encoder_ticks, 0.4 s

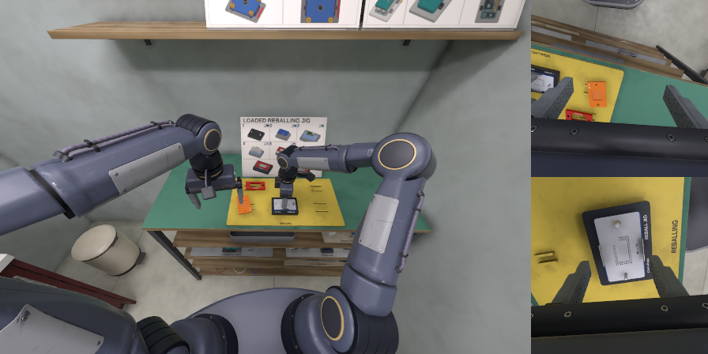R joints 11 40 27 94 -43 61 -40, 494 -164 73, -1 1 -100, -97 23 1, 71. L joints -34 15 1 97 -17 80 40, 370 71 266, 0 0 -100, 0 100 0, 110. Torso joints 510. Base. Camera 52 -13 684, 68 -11 -72, -15 -99 0
2173,2508,2355,3122,1564,2741,1591,71,1658,2217,2055,3156,1857,2958,2499,110,510,0,0,2048

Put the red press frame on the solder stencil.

2089,2586,2306,2968,1630,2791,1873,91,1658,2217,2055,3155,1857,2960,2499,110,509,0,0,2048
